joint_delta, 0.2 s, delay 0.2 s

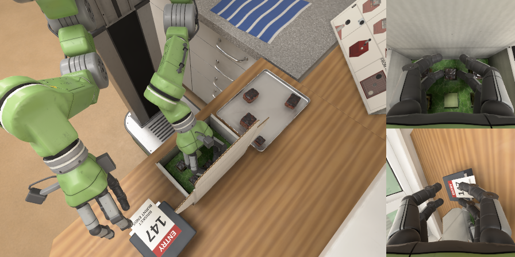R joints 28 -23 80 80 144 125 -53, 520 -395 188, 59 -16 -79, -76 21 -61, 32, tips 18 -24 146, 18 24 147, -18 24 147, -18 -24 147. L joints -48 1 55 52 123 93 -74, 558 -155 43, 67 -3 -74, -4 -100 0, 32, tips 18 24 147, 18 -24 147, -18 -20 145, -18 21 145. Torso joints 726. Base. Camera 653 -288 652, -33 26 -91, 69 72 -4

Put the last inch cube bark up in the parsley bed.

R500500500500500500500501t500500501i500500500m500500500r500500500 L496493524507488529479501t500500500i500500500m500497501r500502501 B500500500
